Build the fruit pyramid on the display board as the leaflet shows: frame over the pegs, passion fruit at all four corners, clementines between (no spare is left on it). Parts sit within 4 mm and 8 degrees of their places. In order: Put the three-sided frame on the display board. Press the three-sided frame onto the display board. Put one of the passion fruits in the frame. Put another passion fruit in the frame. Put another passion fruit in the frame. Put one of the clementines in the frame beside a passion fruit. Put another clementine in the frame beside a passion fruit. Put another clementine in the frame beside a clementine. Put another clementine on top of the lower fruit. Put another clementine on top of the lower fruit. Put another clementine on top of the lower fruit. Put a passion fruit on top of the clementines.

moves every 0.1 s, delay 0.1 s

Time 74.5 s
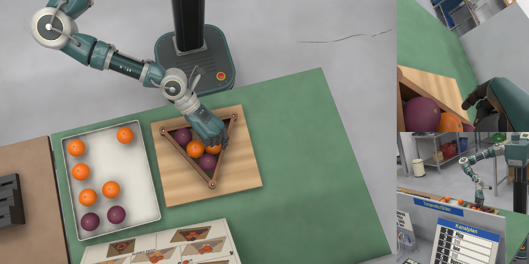C576 R505755304506591458582472451039t515510624i515584626m507544569r490541562l479540556e406694364

R450481508502502506500l500500502
R445491508503503508500r500500502
R445495507503503509500m500500501r500500502
R444499508503504510500l500500502
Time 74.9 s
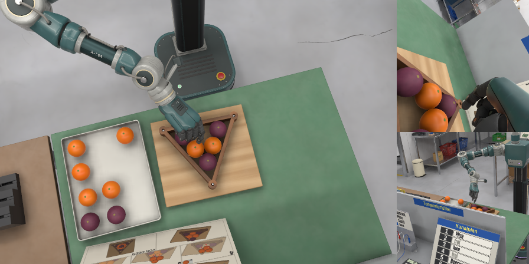C576 R484748307497592461583480447039t515509624i515584626m507543574r490541565l478539558e393685375

R444500508503504510500r500499501
R444502508503504510500l501500501
R445504508503504510500
R446510508503503508500
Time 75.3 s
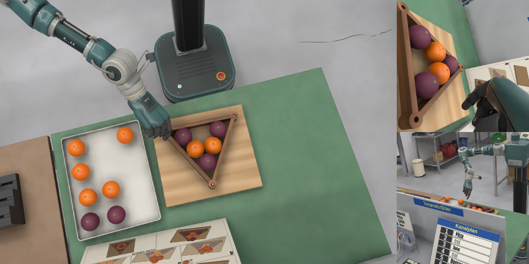C576 R460748310482592465582494442039t515509624i515584626m507543574r490540566l479539559e384680387

R450515507502502505500
R464520505
R480520503
R493514502
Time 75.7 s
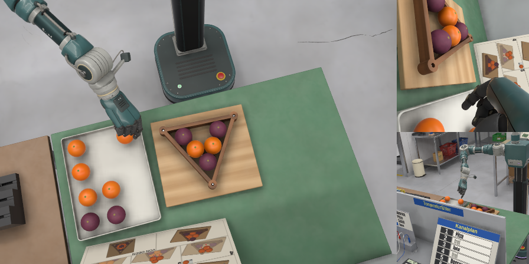C576 R442755313476591468580500440039t515509624i515584626m507543574r491540566l479539559e380680395

hold
hold
hold
hold
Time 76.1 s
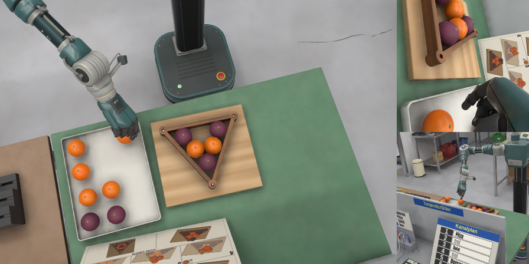C576 R441757313476591468580500440039t515509624i515584626m507543574r491540566l479539559e380680395

hold
R501510500
R502520500
R502524500e505505490
R502520501e504503492
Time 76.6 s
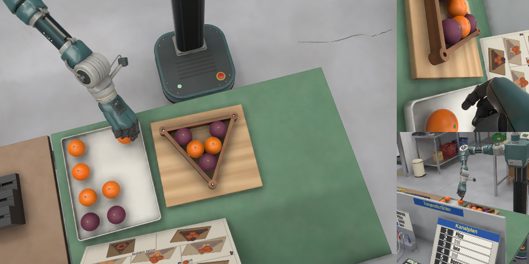C576 R441763313476591468580500440039t515509624i515584626m507543574r491540566l479539559e382681393

R501512501e502500495
hold
hold
Rt500503500i500498500
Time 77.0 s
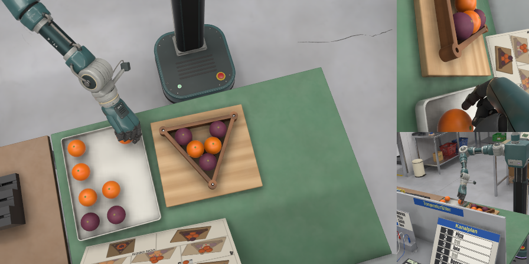C576 R441767312476591468580500441039t515509624i515584626m507543574r491540566l479539559e382681391

Rt500508500i500492500
Rt500511500i500488500
Rt500511500i500488500
Rt499499500i500498500
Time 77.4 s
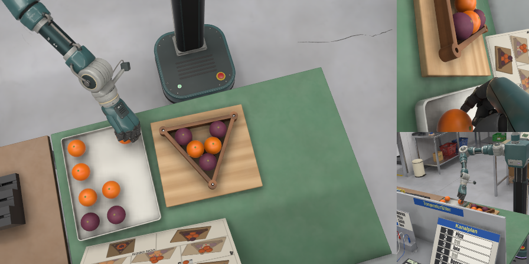C576 R441767312476591468580500441029t515516625i515577626m507543574r491540566l479539559e382681391

Rt500503499i501494499m500500499r500500499l500500499
Rt501509499i502490498m500500497r500500497l500500497
Rt501512498i501490498
Rt501514498i501488498m500500497r500500497l501500497
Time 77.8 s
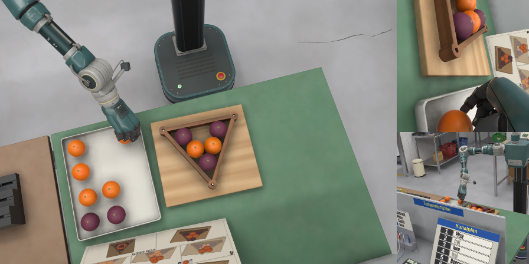C576 R441767312476591468580500441029t515515624i515575625m507543572r491540564l479539557e382681391

Rm500500497r500500497
Rm500500497l500500498
Rm500500497r499500497l500500498
hold
Rm500500497r500501497l500501498
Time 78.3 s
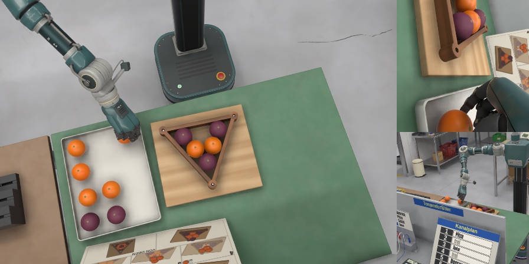C576 R441767313476591468580500440028t515516624i515575625m507543567r490540560l479540554e382681391

R501498501
R501490501m500500497r500501498l500501498
R502480502
R505466502
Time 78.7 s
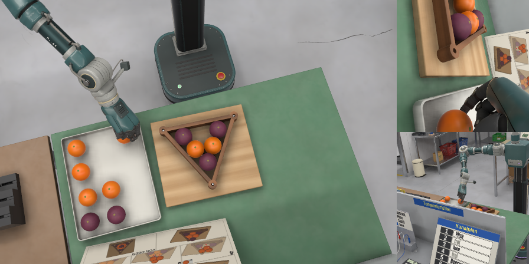C576 R441763312476591468580500440028t515516624i515575625m507543564r490541557l478541552e382681392

R511457502m500501499r500501499l500501499
R525459502500498500500
R540469503500496500500
R550481503500493500500r499502499
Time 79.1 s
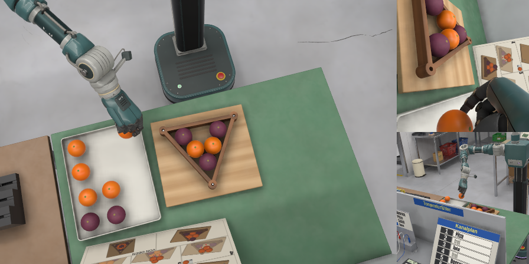C576 R450748313477591467582500442029t515516624i515575625m507544563r490542556l478542551e382679391

R553489502500490500500
R554495503500489500500
R554498503499489500500e524501466
R554500504499489500500e527501466
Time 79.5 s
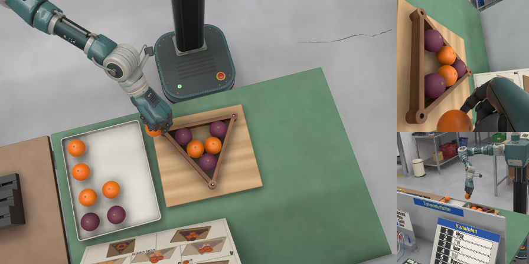C576 R472746313482591464589500455029t515516624i515575625m507544563r490543556l478542551e390680378

R554501503499488500500
R553504503500490500500
R550507502500493500500
R538510502
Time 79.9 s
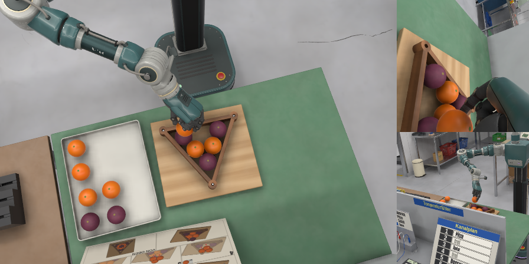C576 R494747313487591462595500467029t515516624i515575625m507544563r490543556l478542551e403682365

R523512502
R510508502
R503503502
hold
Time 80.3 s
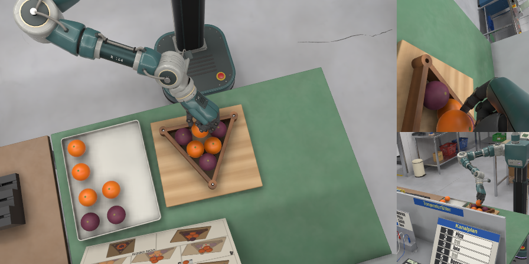C576 R500751313487591461595500468029t515516624i515575625m507544563r490543556l478542551e408685361

hold
R502505501t502511498i501489498m500501500
R502512501t502510499i501490499
R502517501t501509499i501491499
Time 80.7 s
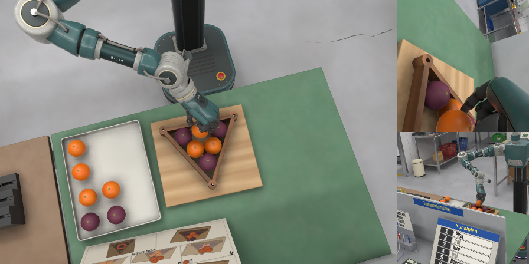C576 R500753313487591461595500468029t516516624i515575625m507545563r490543556l478542551e408686361

R501517501t500508499
R500514501i500492499
R500510501r500500501l500500501
R501504501t499507499m500499501
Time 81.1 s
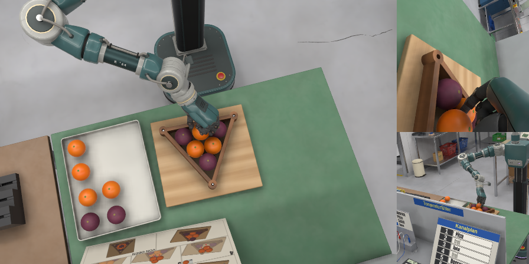C576 R500760313487591461595500468029t517516624i514576626m507545563r490543556l478542551e409689361

hold
Ri501493499l501499501
Rm500500501r500499501
Rt500505499i501495499
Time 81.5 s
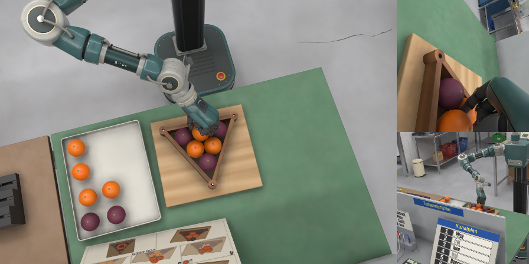C576 R500760313487591461595500468029t516516624i515576626m507544564r490543557l478541552e409690361

Rt500502500i500498500r500500499l500501500
Rt500499500i500501500m500500499r500501499
Rt500499500i500501500
Rt500498500i500502500
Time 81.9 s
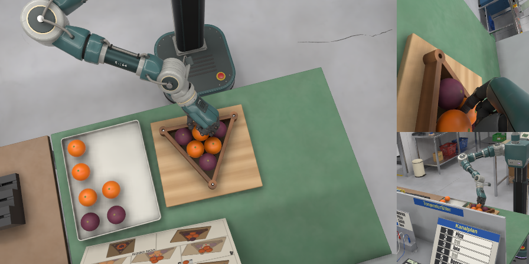C576 R500760313487591461595500468031t516515624i515576625m507544564r490543557l478542552e409690361

Ri500504500m500499504r500498503l501498502
Rm500500506r500498504l500499503
Rt499500500m500500506r500497504l501498505
Rm500500506r500499506
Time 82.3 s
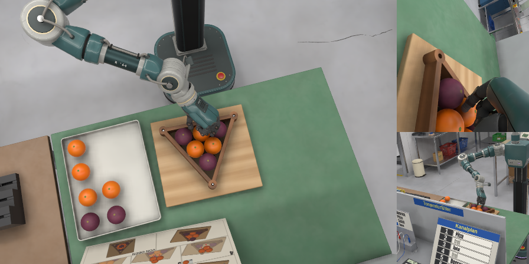C576 R500760313487591461595500468034t516513624i515580625m507544569r490540561l478540555e409690361

Rl500500503
Rm500500503l500500502
hold
R500499501r500500501
R498492500l501500501
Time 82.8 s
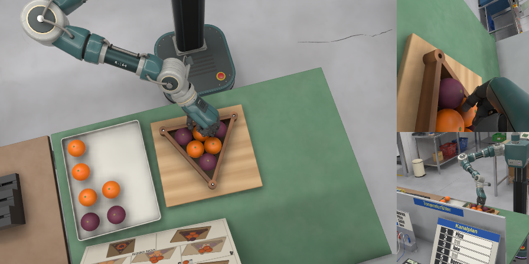C576 R500760313487591461595500468034t515513624i515580625m507544574r490540565l478540559e409690361

R494483498t500497500i500503500
R483476490t500496500i500504500e488480506
R471474482
R461479476499504500500
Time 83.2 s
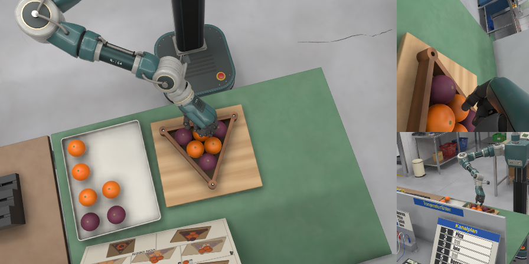C576 R495753310487591461595500468038t515511624i515583625m507544574r490540566l479540559e404683364

R457486473499508500500
R456492472499511501500
R456494471499512501500
R455497471499512501500
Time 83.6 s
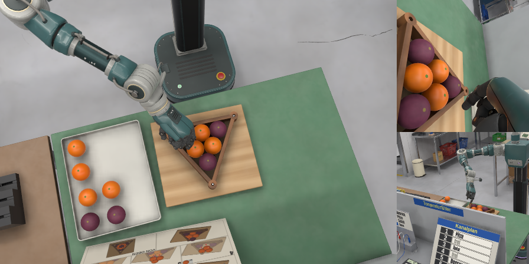C576 R477748299482591462590500457039t515510624i515584625m507544574r490540566l479540559e398680370

R455499471499512500500e492496508
R455500471499512501500
R455500471499512501500
R455503471499512501500
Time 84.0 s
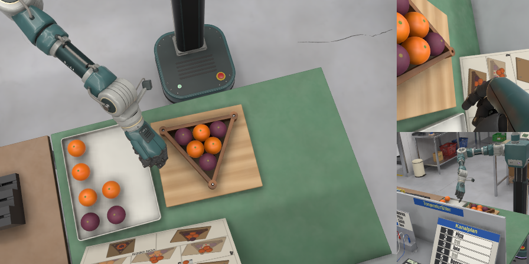C576 R458748286475590465582500443039t515510624i515584625m507544574r490540566l479540559e395679372

R455506471499512501500
R457511472499508500500
R461515475
R472519483e506503494
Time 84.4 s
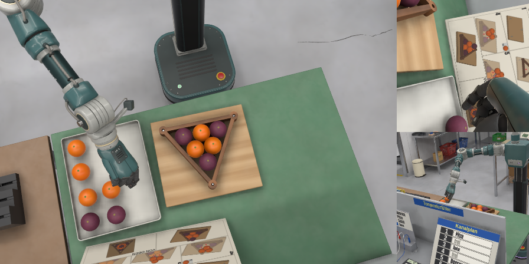C576 R439751274470590468574500432039t515510624i515584625m507544574r490540566l479540559e396681372

R485519491e507504493
R496511497
hold
hold
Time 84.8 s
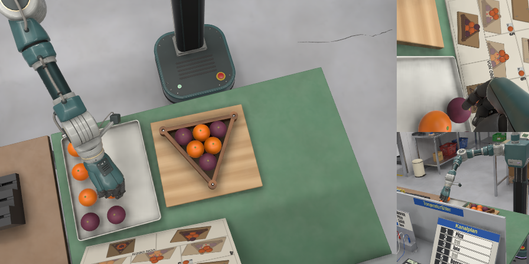C576 R433758271470590468574500432039t515510624i515584625m507544574r490540566l479540559e397682370

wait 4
R502499502
hold
hold
hold
R501510503
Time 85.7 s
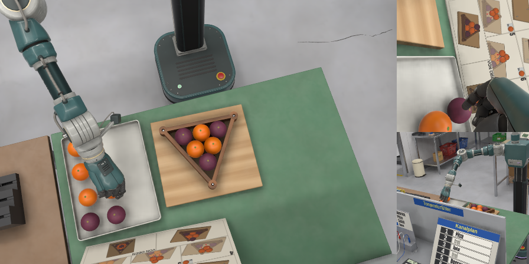C576 R433758271470590467574500432039t515510624i515584625m507544574r490540566l479540559e397682370

R500521504
R500526503
R501521502
R501512502
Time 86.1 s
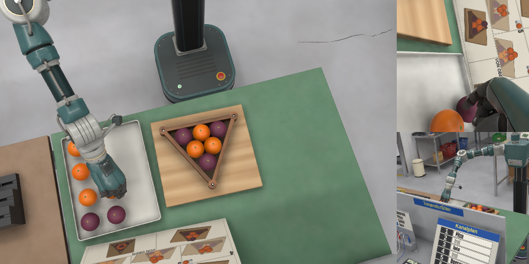C576 R433766271470590468574500432039t515510624i515584625m507544574r490540566l479540559e399686369

R501504502
hold
R502499502t500504500i500498500
Rt500510500i500492500
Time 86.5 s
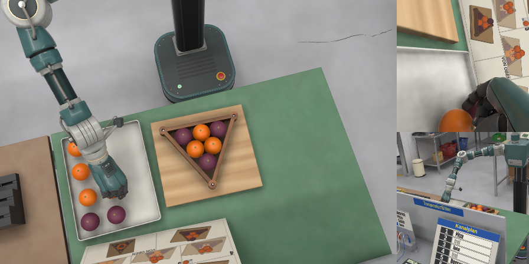C576 R432768271470590467574500432038t515510624i515584625m507544574r490540566l479540559e399686369

Rt500513500i500488500
Rt500511500i500488500
Rt501501500i501498500
Rt501505499i502494499m500500498r500501498l500500498
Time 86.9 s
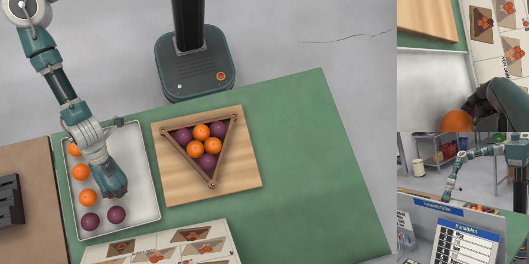C576 R433768271470590467574500432029t515516625i514578626m507544574r490540566l479540559e399686369

Rt501510498i502490498m500500497r500500497
Rm500500497r500500497l500500497
Rt500513498i501488498m500500497r500500497
Rm500500497r500500497l501501498
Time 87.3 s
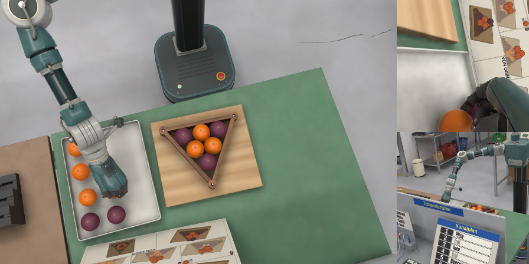C576 R433768271470590467574500432028t515517624i515577625m507544570r490540563l479540556e399686369

Ri501488498m500500497r500500497l501501498
Rt501512498m500500497r500500497l500501498
R501497502
R501490502m500500497r500501497l500500498
R501479502
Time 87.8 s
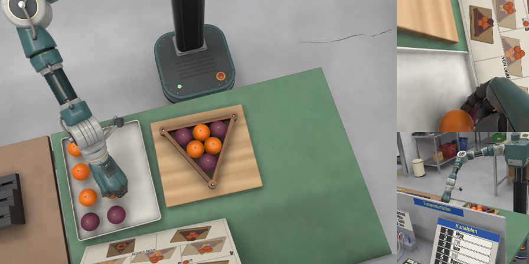C576 R432767271470590468574500432028t515517624i515577625m507544566r490540559l479541554e399686369

R501464502m500500497l500501498
R502452504
R512449507m500501499r499501499l500501499
R523455511e495484504
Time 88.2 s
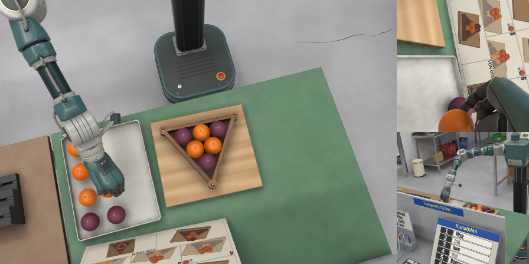C576 R433752271470590467574500432028t515517624i515577625m507544563r490541557l478542552e395680372

R536467515500498500500e500487499
R545477519501495501500r500502499
R550487521501493500500
R551492521500492500500
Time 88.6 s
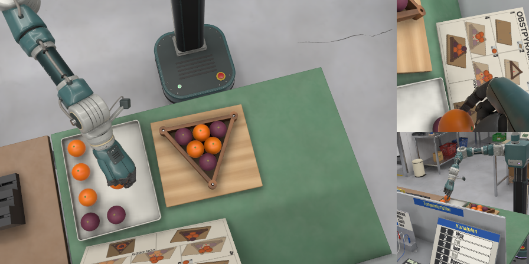C576 R448740277472590466577500436028t515517624i515577625m507545563r490543556l478542551e396676371

R551497522500492500500
R551498523501491500500
R552499522501491499500e516499485
R552499522501491499500e518498484
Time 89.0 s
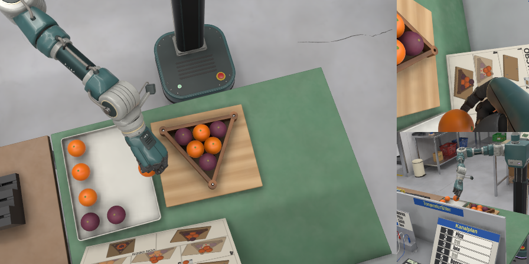C576 R469739285476590464584500445028t515517624i515577625m507545563r490543556l478542551e401677366

R552501522501490500500e519501484
R551502522500490500500e520502484
R550505521500493500500
R547507520
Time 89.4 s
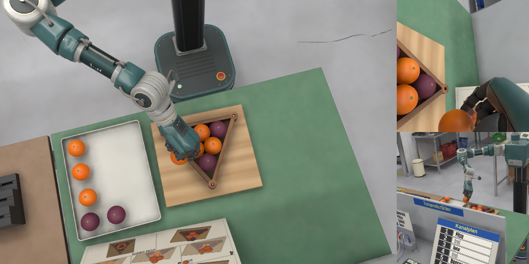C576 R490740293482590462590500457028t515517624i515577625m507545563r490543556l478542551e409677359

R537511516500499500500
R524511510
R510507505
R503502503
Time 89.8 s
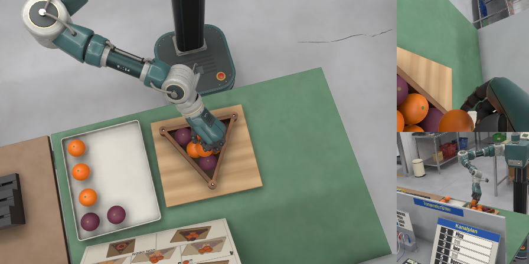C576 R504744298482590461591500458028t515517624i515577625m507545563r490543556l478542551e416680355

hold
hold
R500506501
R500513501
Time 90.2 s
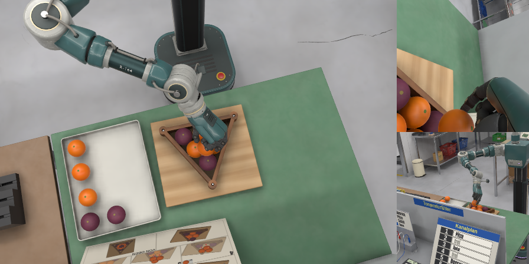C576 R504744298482590461591500458028t515517624i515577625m507545563r490543556l478542551e416681355

R499518502
R500518502
R500515502
R501510501
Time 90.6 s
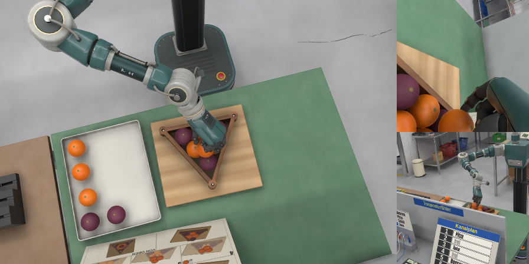C576 R503752298482590461591500458028t515517624i515577625m507545563r490543556l478542551e417685355

R501504501
R501501501
Rt502512498
hold
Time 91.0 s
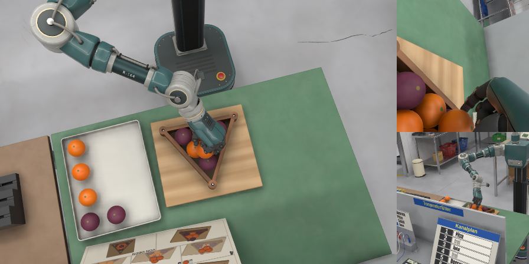C576 R503754298482590461591500458028t515517624i515577625m507545563r490543556l478542551e417686355

hold
hold
R501500502
hold
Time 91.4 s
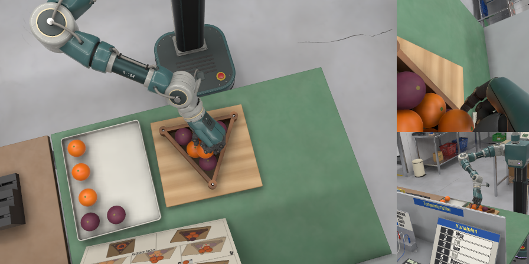C576 R503754298482590461591500458029t516517624i515577625m507545563r490543556l478542551e417686355

hold
Rt500506499i500494499
Rt500501500i501500500
R501500501t500499500i500501500
